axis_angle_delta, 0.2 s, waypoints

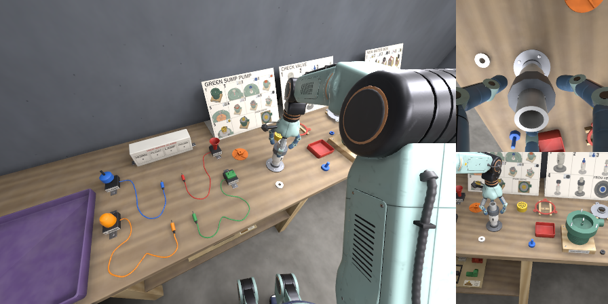R 522 -66 121, 0 0 -100, 89 -45 0, 70, tips 0 -43 146, 37 21 146, -37 21 146. Camera 57 202 618, 68 -7 -73, -10 -100 0

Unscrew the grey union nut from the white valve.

position: 0.0 0.0 -0.4; rotation: -0.08 -0.99 0.08 0.1; gripper: 7.0; thumb: 0.0 0.0 0.0; index: 0.1 0.1 0.0; middle: -0.1 0.1 0.0
